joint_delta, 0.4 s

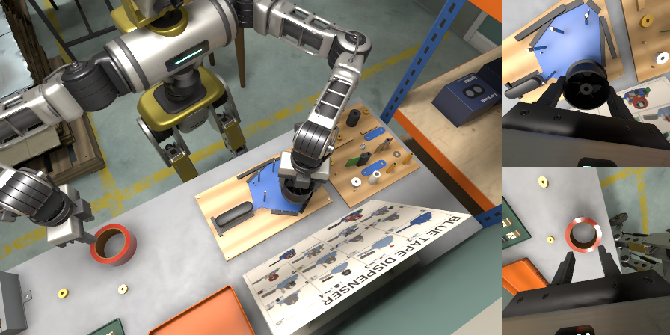R joints 110 103 -95 130 -85 103 -46, 264 -405 1005, 0 0 -100, -96 29 0, 44. L joints 85 22 -83 88 86 -95 19, 467 57 960, -1 -2 -100, 73 68 -2, 74. Torso joints 409. Base. Camera 653 -209 1659, -38 26 -89, 61 79 -3

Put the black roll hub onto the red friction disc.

L470498485497473527498493 B500500500
